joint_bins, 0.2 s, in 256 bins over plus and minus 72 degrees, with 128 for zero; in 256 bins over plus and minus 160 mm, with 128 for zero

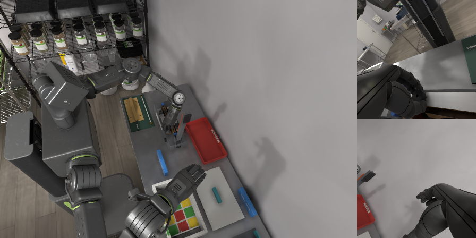R joints 148 96 -93 113 112 -75 0, 381 -370 1343, 44 23 -87, 76 41 50, 81, tips 13 -10 103, 18 89 104, 3 90 105, -11 90 102, -24 88 86. L joints 90 26 -110 73 134 -79 -108, 489 91 934, 0 0 -100, 80 60 0, 16, tips 13 -26 104, 20 -54 105, 5 -55 105, -9 -34 53, -18 -33 48. Torso joints 755. Base. Camera 233 -575 1978, 26 54 -80, 93 -35 7

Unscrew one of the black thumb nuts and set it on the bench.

128 128 128 128 128 128 128 255 128 128 128 128 128 128 128 128 128 128 128 128 128 128 128 129 134 128 135 129 139 142 4 127 132 130 128 126 128 128 127 129 128 128 127 128 128 127 128 128 128 128
